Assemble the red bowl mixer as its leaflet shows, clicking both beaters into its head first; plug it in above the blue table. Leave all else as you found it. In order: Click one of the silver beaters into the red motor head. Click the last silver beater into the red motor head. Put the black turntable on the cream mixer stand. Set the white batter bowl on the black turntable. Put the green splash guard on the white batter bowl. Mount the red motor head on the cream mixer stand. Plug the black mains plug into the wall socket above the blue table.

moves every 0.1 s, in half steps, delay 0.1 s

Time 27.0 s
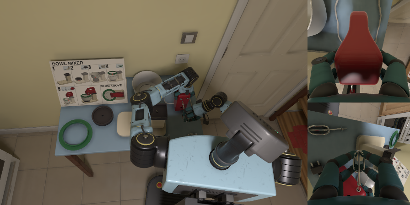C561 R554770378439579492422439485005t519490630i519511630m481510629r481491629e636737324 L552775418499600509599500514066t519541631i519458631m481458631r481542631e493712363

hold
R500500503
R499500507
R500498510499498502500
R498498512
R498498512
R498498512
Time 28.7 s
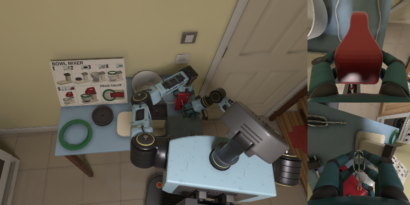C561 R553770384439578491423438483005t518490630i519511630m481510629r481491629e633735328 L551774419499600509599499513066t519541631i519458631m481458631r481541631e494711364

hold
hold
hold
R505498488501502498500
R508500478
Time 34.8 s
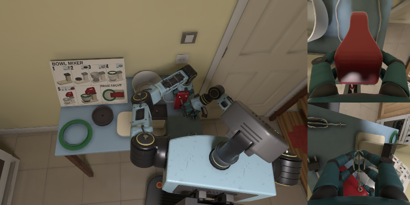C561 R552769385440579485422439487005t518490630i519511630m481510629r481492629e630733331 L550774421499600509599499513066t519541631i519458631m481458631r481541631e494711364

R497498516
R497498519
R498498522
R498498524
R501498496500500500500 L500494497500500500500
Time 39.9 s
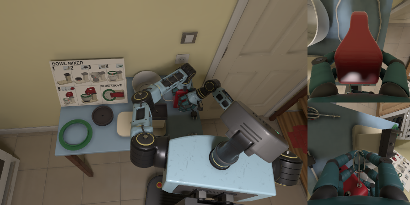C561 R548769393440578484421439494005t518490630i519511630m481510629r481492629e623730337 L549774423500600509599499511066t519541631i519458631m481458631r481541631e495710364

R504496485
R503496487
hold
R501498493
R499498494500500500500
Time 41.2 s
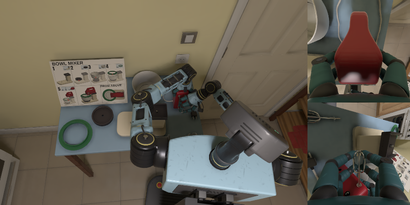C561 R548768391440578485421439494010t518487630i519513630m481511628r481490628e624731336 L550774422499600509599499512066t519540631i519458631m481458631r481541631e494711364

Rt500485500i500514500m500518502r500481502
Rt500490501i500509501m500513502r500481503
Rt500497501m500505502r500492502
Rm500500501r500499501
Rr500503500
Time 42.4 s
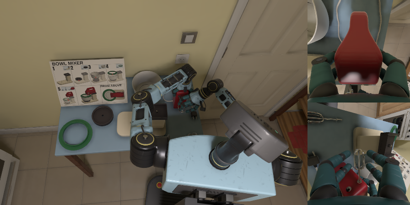C561 R552765392441579484421439492035t518474631i519526631m481526631r481474631e626730336 L550774422499600509599499512066t519540631i519458631m481458631r481541631e495711364

R555496455515460489500
R550512446516454487500
R546520442516452487500
R543524439516452487500
R543526439516452487500
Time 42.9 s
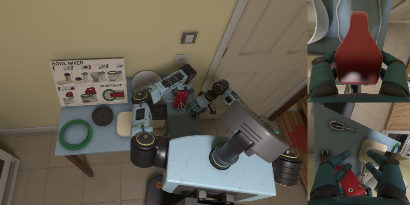C561 R562765383452585478423447465035t518474631i519526631m481526631r481474631e634729334 L550774422499600509599499512066t519540631i519458631m481458631r481541631e495711364

R543526439516452487500
R541526441516452487500
R539526444516452487500
R533526447516452487500
R527526455516452487500
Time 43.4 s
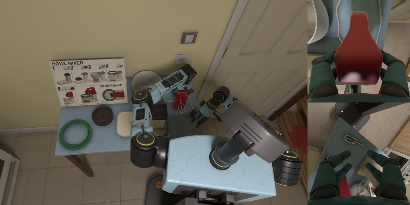C561 R571771372468591475435459436035t518474631i519526631m481526631r481474631e641730330 L550774422499600509599499512066t519540631i519458631m481458631r481541631e495711364

R519524461516452487500
R513522469517452486500
R503522474517454486500
R498522480517454486500
R492522488516454487500
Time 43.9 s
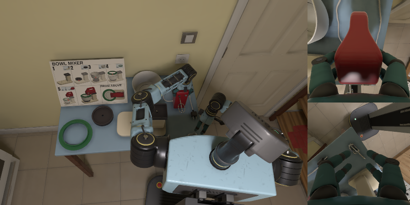C561 R574776365484596478456474414035t518474631i519526631m481526631r481474631e643729330 L550774422499600509599499512066t519540631i519458631m481458631r481541631e495711364

R488522493517452488500
R484522494517452488500
R484522494519454487500
R483522496519454487500
R483522496519454487500
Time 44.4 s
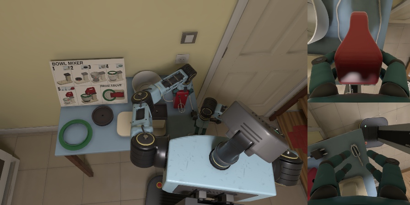C561 R572781364499599487485487402035t518474631i519526631m481526631r481474631e640728333 L550774422499600509599499512066t519540631i519458631m481458631r481541631e495711364

R483520496517454488500
R485520496517456488500t500499500i500501500m500501500r500499500
R488516495513462490500
R493512496512472492500
R495506496507482495500
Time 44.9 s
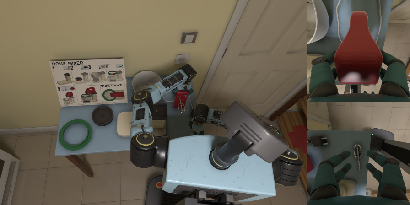C561 R569785365509600499514498401036t518474631i519526631m481527631r481474631e635727336 L550774422499600509599499512066t519540631i519458631m481458631r481541631e495711364

R497502497
hold
hold
hold
R500526497
R500552497t500501500i500498500m500499500r500501500
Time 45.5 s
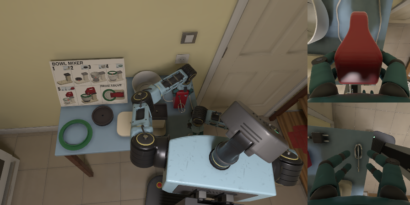C561 R569786365511599502520500402037t518474631i519526631m481527631r481473631e634727337 L550774422499600509599499512066t519540631i519458631m481458631r481541631e495711364

R501576498t500505499i500493498m500493498r500507498
R501584498502498501500t500501500i500499500m500499500r500501500
R501580498t500505499i500492498m500492498r500508498
R500566497t500499501i500502501m500501501r500499501
R500544497
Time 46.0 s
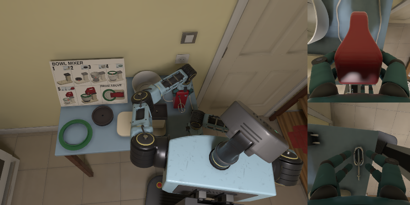C561 R569800365511599502520499402030t518476631i519523631m481523631r481477630e632730335 L550774422499600509599499512066t519540631i519458631m481458631r481541631e495711364

hold
Rt500499500i500502500
Rt500506500i500495500m500495500r500505500
Rr500505500
Rm500494500r500505500
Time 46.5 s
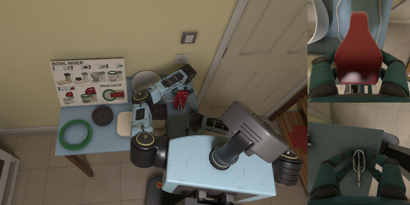C561 R569805365511599502521500402031t518476631i519524631m481523631r481477631e630731334 L550774422499600509599499512066t519540631i519458631m481458631r481541631e495711364

Rt500506500i500495500m500495500r500505500
Rt500506500i500495500m500495500r500505500
Rt500506500i500495500m500495500r500505500
Rt500506500i500495500m500495500r500505500
Ri500495500m500495500r500505500
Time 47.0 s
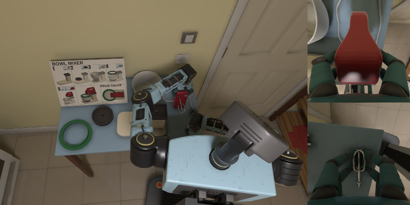C561 R569805365511599502521500402013t518486632i519516631m481515631r481484631e630731334 L550774422499600509599499512066t519540631i519458631m481458631r481541631e495711364

Rt500502499i500498499m500499499r500501499
Rt500509495i500486494m500487494r500512494
Rt500516492i500476488m500477488r500522489
Rt500517491i500474486m500475486r500524487
Rt500519490i500471483m500472484r500527485
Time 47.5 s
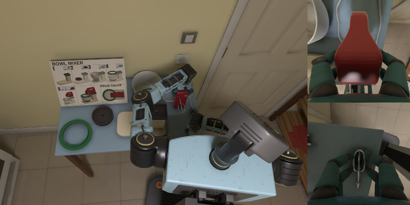C561 R569805365511599502521500402007t518490630i519513631m481512630r481489630e630731334 L550774422499600509599499512066t519540631i519458631m481458631r481541631e495711364

Rt500520489i500470482m500471483r500527484
Ri500469481m500470482r500528483
R503494497t500520489r500529482
R504472498500502500500
R507450501499506502500
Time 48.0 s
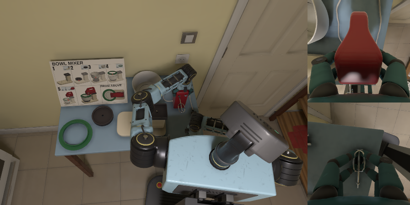C561 R569805365511599502521500402004t518491630i519511630m481510630r481490630e631731334 L550774422499600509599499512066t519540631i519458631m481458631r481541631e495711364

R506442505496518505500
R507448511491530508500
R504464514487538510500
R503476515484542513500
R501484514484544513500
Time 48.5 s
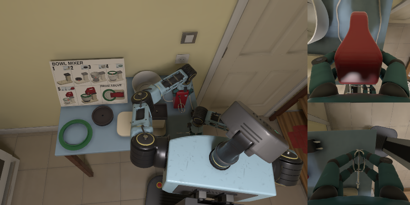C561 R570796367506600496505496400004t518491629i519511630m481510630r481490629e634729335 L550774422499600509599499512066t519540631i519458631m481458631r481541631e495711364

R500486516484544513500
R500488516486544514500
R500490516486544514500
R501490514486544514500
R501488514486544514500
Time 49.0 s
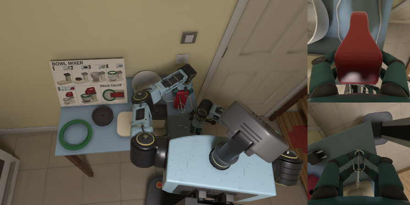C561 R569793370493599485475484404004t518491629i519511630m481510630r481490629e635730333 L550774422499600509599499512066t519540631i519458631m481458631r481541631e495711364

R501488514484544513500
R501490514484544513500
R501490514484544513500
R500488516487544513500
R500488516487544513500
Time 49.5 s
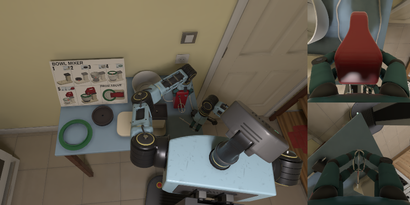C561 R569791374479595479450471418004t518491630i519512630m481510630r481490629e636731332 L550774422499600509599499512066t519540631i519458631m481458631r481541631e495711364

R501488514486544514500
R500488513486544514500
R500484513486544514500
R495478512484544513500
R491468511484544513500
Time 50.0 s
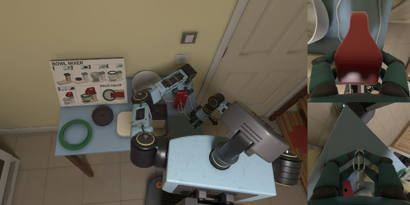C561 R569789377463590479432458440005t518491630i519512630m481510630r481490629e637732329 L550774422499600509599499512066t519540631i519458631m481458631r481541631e495711364

R485458508484544513500t500519490i500469480
R481450507486544514500
R476438504486544514500
R473430504486544514500
R470428501486544514500
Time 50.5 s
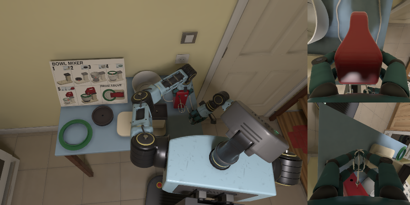C561 R565780379449584483422446468005t518491630i519512630m481510630r481490629e638734327 L550774422499600509599499512066t519540631i519458631m481458631r481541631e495711364

R471430504487540513500 Li499537492m499538492r499464492
R476444514490532510500 Li499537492m499538492r499464492
R481460523492522506500 Li499537492m499538492r499464492
R488478521 Li499537492m499538492r499464492
R493488512497506503500 Li499537492m499538492r499464492
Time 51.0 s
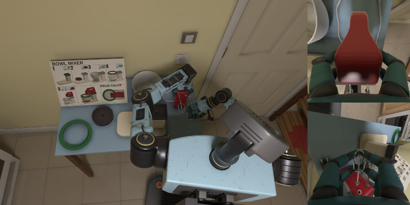C561 R560768382440580490421440491005t518491630i519512630m481510630r481490629e638734326 L550774422499600509599499512066t519540631i519458631m481458631r481541631e495711364

Li499537492m499538492r499464492
Li499537492m499538492r499464492
Li499537492m499538492r499464492
Li499537492m499538492r499464492
Li499537492m499538492r499464492
R500500500503498500500t500519491i500468479r500528483 Li499537492m499538492r499464492
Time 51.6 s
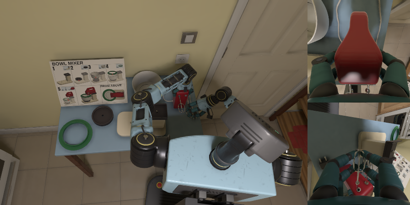C561 R559767384439579490421439493005t518491630i519512631m481510630r481490629e637734327 L550774422499600509599499512066t519540631i519458631m481458631r481541631e495711364

R500500503503494500500 Li499537492m499538492r499464492
R501502506504492501500 Li499537492m499538492r499464492
R501502506504492501500 Li499537492m499538492r499464492
R499500507 Li499537492m499538492r499464492
R498500509 Li499537492m499538492r499464492
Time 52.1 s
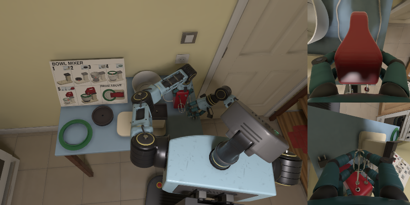C561 R560768385439579489422438489005t518491630i519512631m481510630r481490629e637733328 L550774422499600509599499512066t519540631i519458631m481458631r481541631e495711364

R498498512503498500500 Li499537492m499538492r499464492
R498498512 Li499537492m499538492r499464492
R497498513 Li499537492m499538492r499464492
R498500512 Li499537492m499538492r499464492
R498500512 Li499537492m499538492r499464492
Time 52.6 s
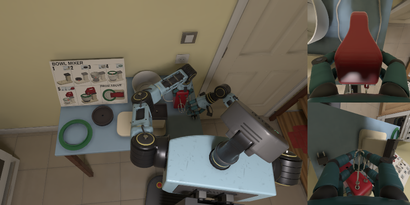C561 R559768388439579489422439487005t518491630i519512631m481510630r481491629e635733330 L550774422499600509599499512066t519540631i519458631m481458631r481541631e495711364

R498498512 Li499537492m499538492r499464492
R498498512 Li499537492m499538492r499464492
R497498513t500518491i500467478m500470481r500527483 Li499537492m499537492r499464492
R499498514 Li499537492m499537492r499464492
R499498514 Li499537492m499537492r499464492
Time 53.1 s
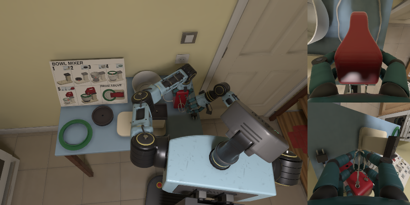C561 R559768391440579489422439487005t518491630i519512631m481510630r481491629e634732332 L550774422499600509599500512066t519540631i519458631m481458631r481541631e495711364

R499498514 Li499537492m499537492r499464492
R499498514 Li499537492m499537492r499464492
R499498517 Li499537492m499537492r499464492
R499498517 Li499537492m499537492r499464492
R497498519
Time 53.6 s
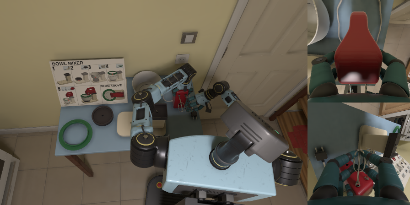C561 R558768393440579489422439487005t518491630i519512631m481511630r481491629e632731334 L549774423499600509599500513066t519540631i519458632m481458631r481541631e495710364

R497498516
hold
hold
Rt500520489i500469480r500528482
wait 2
R502496501
R502496494
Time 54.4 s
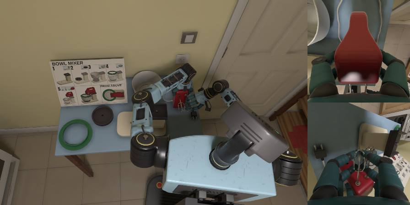C561 R558768395440579489422439487005t518491629i519512631m481511630r481491629e631730335 L549774423499600509599500513066t519540631i519458632m481458631r481541631e495710364

R502496488
R503498484
hold
hold
hold
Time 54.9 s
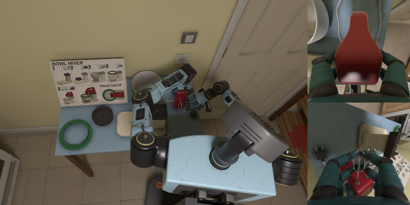C561 R559768393440579489422439487005t518491629i519512631m481511630r481491629e632731334 L550774422499600509599499512066t519540631i519458632m481458631r481541631e495711364

hold
R501496493
R500496490
hold
hold
hold
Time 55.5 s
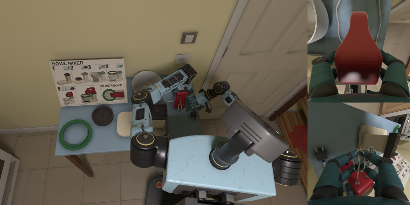C561 R559768393440579489422439487005t518491629i519512631m481511630r481491629e632731333 L550774422500600509599499512066t519540631i519458632m481458631r481541631e494711364

R501498493
hold
hold
R500498497 L500494497500500500500
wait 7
Rt500514493i500477487m500478488r500521488 L498498496t500483498i500526496m500527496r500474496
Rt500504498i500493497m500493497r500506497 Lt500495500i500508500m500508500r500492500
Rt500499500i500501500m500501500r500499500 Lt500501500i500499500m500499500r500501500
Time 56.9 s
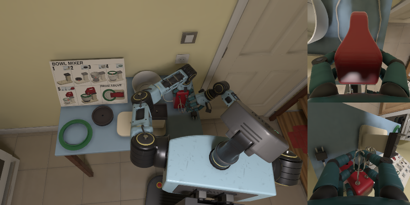C561 R559768393440579489422439487005t518491629i519513631m481511630r481491629e632731333 L550774422500600509599499511066t519540631i519458632m481458631r481541631e494711364

Rt500496500i500503500m500504500r500496500 Lt500503500i500497500m500497500r500503500
Rt500494501i500505500m500505500r500494501 Lt500506500i500495500m500495500r500505500
Rt500485501i500513500m500513500r500485501 Lt500517499i500484499m500484499r500516499
Rt500486502m500513501r500483502 Lt500515500i500487500m500487500
Rt500490501i500507500m500509501r500483501 Lt500509500m500492500r500510500
